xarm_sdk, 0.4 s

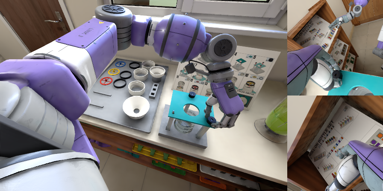R 264 -314 94, 98 21 0, 21 -98 0, 96, tips 15 -12 123, 21 106 124, 4 106 125, -13 107 122. L 460 70 165, 0 -1 -100, 28 96 -1, 19, tips 16 -29 124, 24 -64 125, 7 -63 125, -10 -43 55. Base. Head 50 46. Camera 148 62 500, 45 53 -72, 76 -65 0
right.set_servo_cartesian([263.8, -314.4, 93.9, 169.5, -89.9, 22.5])
right.set_gripper_position(850)
right.move_thumb(14.9, -12.1, 123.0)
right.move_index(21.1, 105.7, 124.2)
right.move_middle(4.0, 106.4, 125.3)
right.move_ring(-12.5, 106.7, 121.6)
left.set_servo_cartesian([459.7, 69.6, 165.1, -179.6, 0.3, 163.8])
left.set_gripper_position(171)
left.move_thumb(15.6, -29.2, 124.5)
left.move_index(23.6, -63.7, 125.3)
left.move_middle(6.5, -63.3, 125.2)
left.move_ring(-9.9, -42.8, 55.4)
base.move(0.0, 0.0, 0.0)
head.move(49.8, 46.3)

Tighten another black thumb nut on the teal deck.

right.set_servo_cartesian([263.8, -314.7, 93.9, 174.7, -89.9, 17.4])
right.move_thumb(14.9, -12.0, 123.1)
right.move_index(21.1, 105.6, 124.2)
right.move_middle(3.9, 106.3, 125.3)
right.move_ring(-12.6, 106.7, 121.6)
left.set_servo_cartesian([458.9, 68.8, 165.8, -180.1, 0.5, 114.0])
left.set_gripper_position(36)
left.move_thumb(14.7, -41.5, 121.3)
left.move_index(22.6, -57.2, 123.4)
left.move_middle(6.4, -58.4, 122.8)
left.move_ring(-9.9, -42.1, 55.9)
